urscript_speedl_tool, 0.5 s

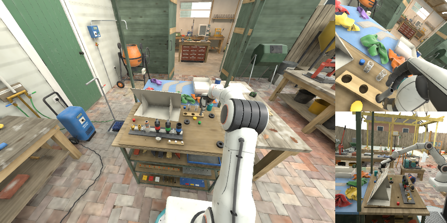R 306 605 773, 1 100 4, 13 -4 99, 32, tips 21 40 177, 34 94 178, 9 93 178, -14 57 94, -30 55 85. Base. Head 6 40. Camera 712, 0 64 77, 100 0 0

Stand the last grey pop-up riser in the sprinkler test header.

speedl(in_tool([0.000, -0.001, 0.002, 0.00, 0.00, 0.00]), a=5)
rq_move(215)
set_thumb([0.000, 0.011, 0.002])
set_index([0.000, -0.011, 0.000])
set_middle([0.000, -0.011, 0.001])
set_ring([0.000, 0.000, 0.000])
set_little([0.000, 0.000, 0.000])
set_base([0.000, 0.000, 0.000])
set_head([0.00, 0.00])
